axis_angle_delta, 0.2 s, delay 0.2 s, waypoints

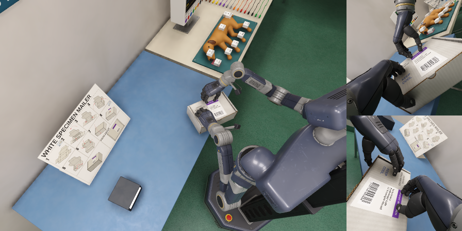R 506 45 898, 0 0 -100, 28 96 0, 30, tips 17 24 125, 21 68 125, 4 69 125, -13 70 121, -28 72 109. L 424 136 880, 35 -7 -94, -92 17 -35, 78, tips 15 1 124, 21 -93 126, 4 -92 125, -13 -93 122, -27 -94 107. Base. Camera 44 566 1923, 42 -25 -88, -51 -86 0

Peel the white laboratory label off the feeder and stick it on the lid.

right position: 3.6 1.1 -0.4; rotation: -0.03 -0.02 1.00 14.0; gripper: 3.0; thumb: -0.3 0.1 -0.1; index: 0.0 0.1 0.0; middle: 0.0 0.0 0.0; ring: 0.0 0.0 0.0; little: 0.0 0.0 0.0
left position: 1.5 -1.2 -0.2; rotation: -0.01 0.02 1.00 13.5; gripper: 7.5; thumb: 0.1 -0.3 0.1; index: 0.0 0.0 0.0; middle: -0.1 0.0 0.0; ring: 0.0 0.0 0.0; little: 0.0 0.0 0.0
base: 0.0 0.0 0.0
